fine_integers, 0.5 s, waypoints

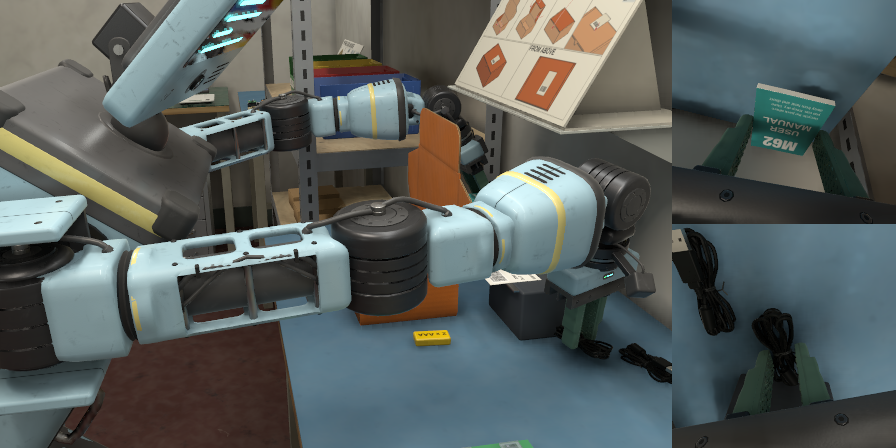R 711 -82 32, 0 17 -99, -92 -38 -7, 23. L 747 469 67, 44 3 -90, -10 99 -2, 60. Base. Camera 316 -856 474, 9 94 -32, 99 -10 -3
71051,-8219,3199,-24925,16563,1396,2257,74715,46897,6734,-1412,26809,63,5974,0,0,0

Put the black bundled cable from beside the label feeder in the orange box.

70649,-8288,6927,-24921,16574,1432,1870,74702,46887,6761,-1349,26768,87,5575,23,-15,-2
